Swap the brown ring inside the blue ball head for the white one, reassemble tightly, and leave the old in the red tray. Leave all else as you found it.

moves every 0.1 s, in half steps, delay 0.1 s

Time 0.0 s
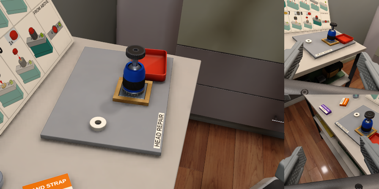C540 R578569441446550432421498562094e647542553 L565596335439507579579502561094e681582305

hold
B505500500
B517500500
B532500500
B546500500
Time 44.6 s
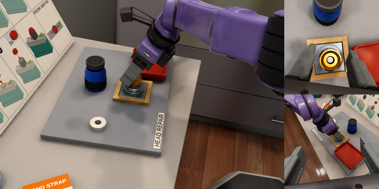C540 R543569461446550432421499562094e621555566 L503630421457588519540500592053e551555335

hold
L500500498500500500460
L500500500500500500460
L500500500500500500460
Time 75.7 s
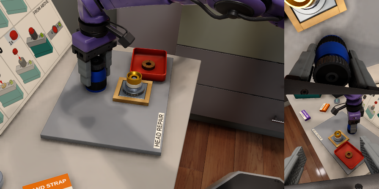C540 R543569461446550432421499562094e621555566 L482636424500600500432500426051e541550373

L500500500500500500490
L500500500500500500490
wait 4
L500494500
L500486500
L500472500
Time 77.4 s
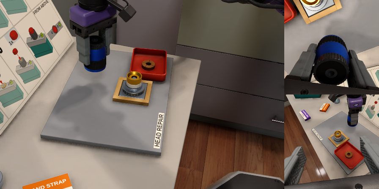C540 R543569461446550432421499562094e621555566 L482620424500600500432500426051e544543372

hold
hold
hold
L504498498500488500500
L508498499500474500500
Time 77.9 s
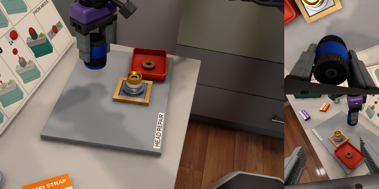C540 R543569461446550432421499562094e621555566 L482618424500600500432500426051e544542372

L518498497500446500500e510480497
L528498496500422500500
L537498492500396500500
L543498491500378500500
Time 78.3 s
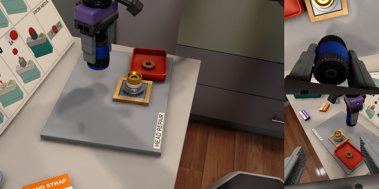C540 R543569461446550432421499562094e621555566 L484619424500600500454500411051e545539372

L547498489500368500500e537444514
L547498489500364500500e541446519
L547498489500364500500e542448525
L547498491500362500500e546448533
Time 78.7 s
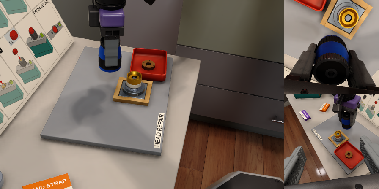C540 R543570461446550432421499562094e621555566 L492619422500600500527500404051e552530374

L547496491500364500500
L545498491500364500500
L543498489500374500500
L539502490500388500500
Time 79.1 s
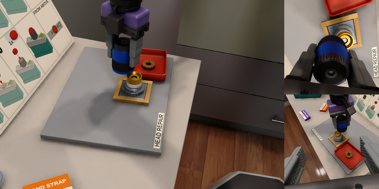C540 R543569461446550432421499562094e621555566 L499619421500600500588500453051e560521380

L529504492500414500500
L518508495500440500500e517492521
L510514499500468500500
L504518498
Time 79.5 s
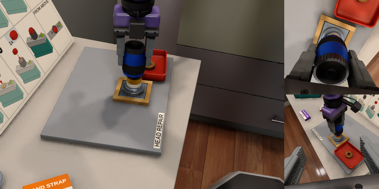C540 R543569461446550432421499562094e621555566 L505619420500600500600500508051e566517387

L502524500
L500526500
L500528500
L500530500
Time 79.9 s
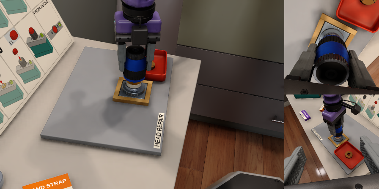C540 R543569461446550432421499562094e621555566 L505623420500600500599500514051e565518388

L500528500
L500524500
L500516500
L500510500
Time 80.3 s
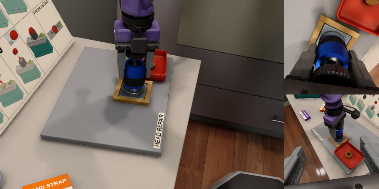C540 R543569461446550432421499562094e621555566 L505628420500600500599500513051e563520389

hold
hold
hold
hold
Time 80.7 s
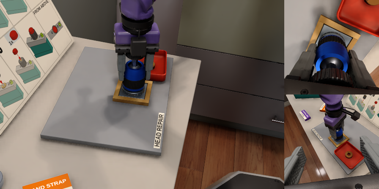C540 R543569461446550432421498562094e621555566 L505630420500600500599500513051e562521389

L500502500500512500500
L500502500500530500500
L500502500500556500500
L500502500500578500500e482506463
L500502500500602500500
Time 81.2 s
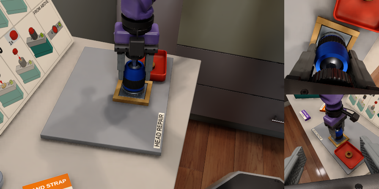C540 R543569461446550432421499562094e621555566 L505630420500600500600500498051e561521388

L500502500500620500500
L500502500500632500500e474520440
L502502500500636500500
L502502500500638500500
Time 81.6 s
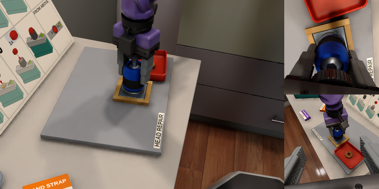C540 R543569461446550432421499562094e621555566 L505630420500600500578500438051e558523379

L500502500500638500500e472534438
L500502500500638500500
L500502498500638500500
L500502498500636500500e477542446
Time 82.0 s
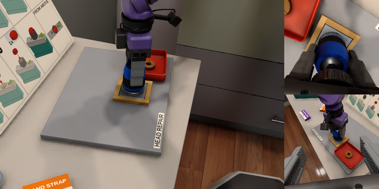C540 R543569461446550432421499562094e621555566 L505630420500600500508500400051e553528369

L500502498500636500500
L500502500500636500500
L500502500500638500500e481546459
L500502500500638500500
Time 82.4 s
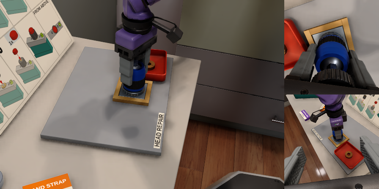C540 R543569461446550432421499562094e621555566 L505630420500600500433500425051e550535361

L500502500500636500500e482550463
L500502498500636500500
L500502498500636500500
L500502498500638500500e488546475
